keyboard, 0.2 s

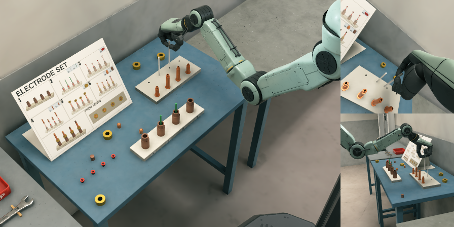R -2 1225 1497, -7 99 7, -72 -10 68, 0, tips 22 44 128, 25 64 130, 8 53 78, -14 50 70. Base. Camera 1402, 0 74 68, 100 0 0

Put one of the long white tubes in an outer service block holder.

> d11 r10 s44
